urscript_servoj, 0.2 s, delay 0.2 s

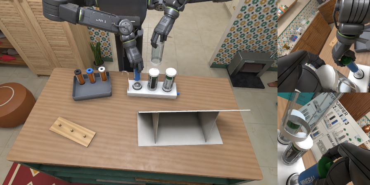R joints 106 11 -107 114 61 -60 81, 429 105 193, 0 0 -100, 82 57 0, 31, tips 13 15 104, 20 58 105, 5 58 105, -9 35 47, -18 35 43. L joints 145 74 -121 136 99 -62 28, 392 198 328, 0 -1 -100, -82 57 -1, 49, tips 13 -7 105, 20 -68 105, 5 -69 105, -9 -36 47, -18 -35 42. Torso joints 741. Base. Camera 1016 143 775, -59 -3 -80, -7 100 2
servoj([1.8547, 0.1882, -1.8632, 1.9814, 1.0627, -1.0458, 1.4060]) # right
rq_move(158) # right
set_thumb([0.013, 0.015, 0.104]) # right
set_index([0.020, 0.058, 0.105]) # right
set_middle([0.005, 0.058, 0.105]) # right
set_ring([-0.009, 0.035, 0.047]) # right
set_little([-0.018, 0.035, 0.043]) # right
servoj([2.5311, 1.2855, -2.1072, 2.3670, 1.7345, -1.0841, 0.4931]) # left
rq_move(99) # left
set_thumb([0.013, -0.007, 0.105]) # left
set_index([0.020, -0.068, 0.105]) # left
set_middle([0.005, -0.069, 0.105]) # left
set_ring([-0.009, -0.036, 0.047]) # left
set_little([-0.018, -0.035, 0.042]) # left
set_torso([0.741])
set_base([0.000, 0.000, 0.0000])

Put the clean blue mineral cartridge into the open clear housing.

servoj([1.8125, 0.1749, -1.8942, 1.9789, 0.9998, -1.0382, 1.4401]) # right
rq_move(204) # right
set_thumb([0.016, 0.046, 0.094]) # right
set_index([0.018, 0.042, 0.100]) # right
set_middle([0.005, 0.042, 0.099]) # right
set_ring([-0.009, 0.034, 0.048]) # right
set_little([-0.018, 0.034, 0.044]) # right
servoj([2.5313, 1.2868, -2.1072, 2.3683, 1.7344, -1.0842, 0.4935]) # left
rq_move(146) # left
set_thumb([0.016, -0.040, 0.098]) # left
set_index([0.019, -0.052, 0.103]) # left
set_middle([0.005, -0.053, 0.101]) # left
set_base([0.000, 0.000, 0.0005])
